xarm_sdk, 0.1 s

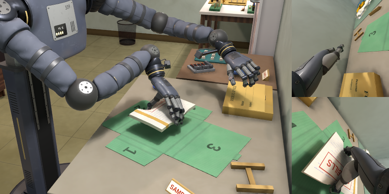R 482 61 805, -4 -34 -94, 99 -14 0, 96, tips 15 -22 117, 21 112 120, 4 109 123, -12 112 117, -28 107 101. L 689 286 874, 49 -8 -87, -58 72 -39, 0, tips 65 -96 79, 23 -80 105, 4 -85 111, -13 -78 106, -32 -69 91. Base. Camera 933 -847 1392, -45 77 -45, 87 50 0
right.set_servo_cartesian([482.4, 60.7, 805.4, 179.7, 19.8, 82.0])
right.set_gripper_position(850)
right.move_thumb(15.0, -22.0, 117.4)
right.move_index(21.4, 111.6, 119.8)
right.move_middle(4.1, 109.0, 122.6)
right.move_ring(-12.0, 111.9, 117.2)
right.move_little(-27.9, 106.9, 100.5)
left.set_servo_cartesian([688.7, 285.8, 873.8, -155.7, 18.1, -133.3])
left.set_gripper_position(0)
left.move_thumb(64.5, -95.7, 79.3)
left.move_index(23.1, -80.2, 104.7)
left.move_middle(4.5, -84.5, 111.5)
left.move_ring(-13.4, -78.4, 105.6)
left.move_little(-31.9, -68.7, 91.2)
base.move(0.0, 0.0, 0.0)

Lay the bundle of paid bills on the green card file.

right.set_servo_cartesian([482.8, 60.4, 805.7, 179.8, 19.8, 82.1])
right.move_thumb(14.0, -12.7, 120.3)
right.move_index(21.5, 103.8, 123.1)
right.move_middle(4.2, 105.3, 124.0)
right.move_ring(-12.0, 114.2, 117.1)
right.move_little(-27.8, 106.1, 101.0)
left.set_servo_cartesian([688.8, 286.2, 873.4, -155.8, 18.2, -133.3])
left.move_thumb(64.6, -95.6, 79.3)
left.move_index(23.1, -80.1, 104.6)
left.move_middle(4.4, -84.4, 111.4)
left.move_ring(-13.4, -78.9, 105.9)
left.move_little(-31.4, -69.2, 92.0)
